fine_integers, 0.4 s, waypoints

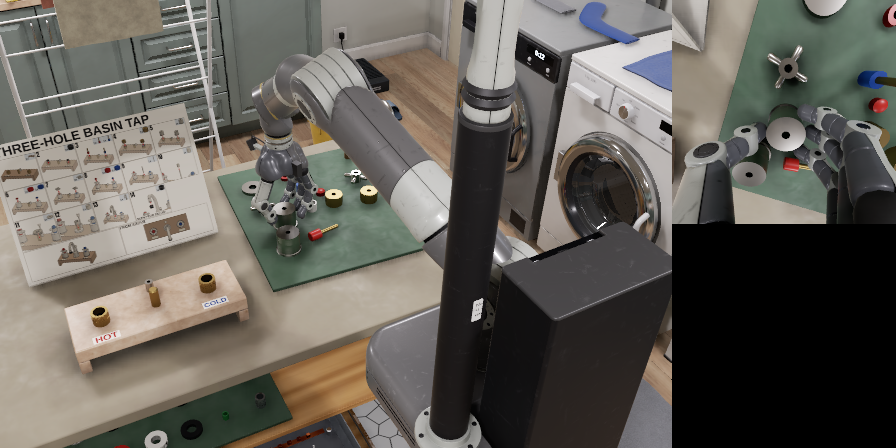R 715 72 56, 0 0 -100, 29 -96 0, 50, tips 0 -35 176, 30 26 176, 0 39 179, -30 26 176. Base. Camera -552 558 1054, 71 -35 -61, -45 -89 -2
71460,7191,5627,-31064,-4581,11,5022,0,-3495,17595,3034,2585,17639,0,3857,17904,-3034,2556,17648,0,0,0

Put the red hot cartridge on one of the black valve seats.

71526,7120,5613,-31061,-4579,13,6105,0,-4295,17594,3034,3885,17739,0,4059,17803,-3034,3994,17749,12,1,-4
